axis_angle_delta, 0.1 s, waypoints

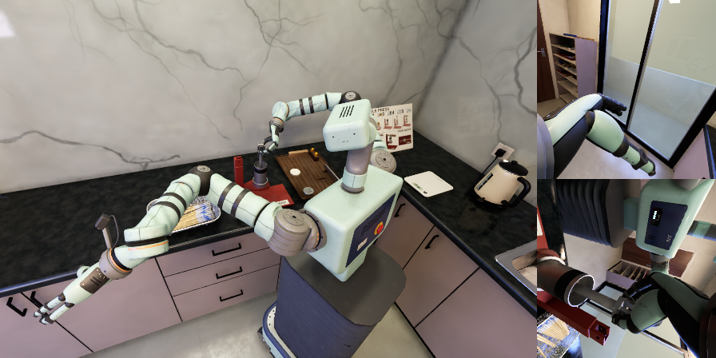R 480 -29 312, 28 76 -59, -95 31 -5, 17, tips 12 23 104, 18 53 105, 3 53 105. L 243 709 396, 67 47 -57, 58 -82 0, 81, tips 13 10 103, 18 -89 104, 3 -90 105. Base. Camera -205 583 918, 55 -53 -64, -67 -74 5

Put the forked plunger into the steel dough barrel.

right position: -0.1 0.0 -2.8; rotation: -0.73 -0.68 -0.02 0.2; gripper: 0.3; thumb: 0.1 2.6 -1.0; index: -0.1 -1.8 -0.7; middle: 0.0 -0.9 -0.4
left position: 0.0 0.0 0.0; rotation: -0.24 0.97 0.11 0.2
base: 0.0 0.0 0.0
